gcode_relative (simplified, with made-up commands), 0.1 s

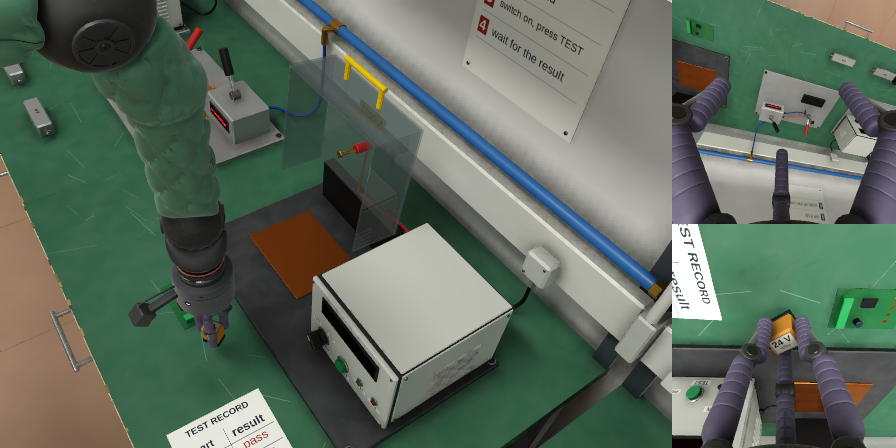R 330 -454 58, 0 0 -100, 19 98 0, 26. L 573 -77 528, 0 0 -100, 0 100 0, 102. Camera -152 -700 861, 67 10 -73, 19 -98 5

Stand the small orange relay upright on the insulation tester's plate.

T1 G91 G1 X0.3 Y-0.6 Z-0.1 A0.0 B0.0 C0.0 S20.2
